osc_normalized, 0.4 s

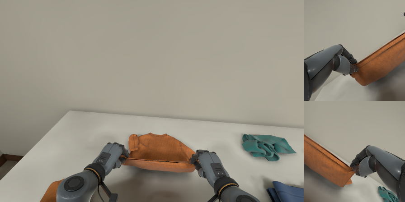R 458 -188 986, 58 13 -81, 81 -2 58, 0, tips 14 49 119, 24 53 124, 6 59 126, -13 50 121. L 505 73 985, 50 -27 -82, -77 27 -57, 0, tips 16 -40 124, 24 -53 125, 6 -51 125, -13 -48 121. Base. Head -4 33. Camera 139 -6 1474, 84 -6 -54, -7 -100 0

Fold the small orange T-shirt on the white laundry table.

[-0.249, 0.047, -0.225, 0.002, 0.009, 0.000, 1.00, 0.000, 0.000, 0.000, 0.000, 0.000, 0.000, 0.000, 0.000, 0.000, 0.000, 0.000, 0.000, -0.244, 0.043, -0.229, -0.001, 0.012, 0.002, 1.00, 0.000, 0.000, 0.000, 0.000, 0.000, 0.000, 0.000, 0.000, 0.000, 0.000, 0.000, 0.000, 0.000, 0.000, 0.000, 0.000, 0.000]
